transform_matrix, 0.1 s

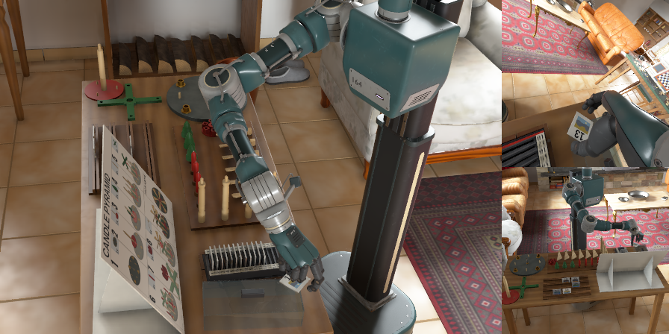R 438 196 73, 1 -1 -100, -29 96 -1, 64, tips 15 7 125, 24 86 126, 6 86 126, -10 40 66, -22 40 59. Base. Camera 1134 878 1155, -48 -61 -63, -81 59 5
matrix: -0.958 -0.286 0.007 0.438 -0.286 0.958 -0.013 0.196 -0.003 -0.014 -1.000 0.073; gripper: 0.064; thumb: 0.015 0.007 0.125; index: 0.024 0.086 0.126; middle: 0.006 0.086 0.126; ring: -0.010 0.040 0.066; little: -0.022 0.040 0.059
base: 0.000 0.000 0.000

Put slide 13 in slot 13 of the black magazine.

matrix: -0.959 -0.284 0.007 0.438 -0.284 0.959 -0.012 0.196 -0.003 -0.014 -1.000 0.065; little: -0.021 0.040 0.059
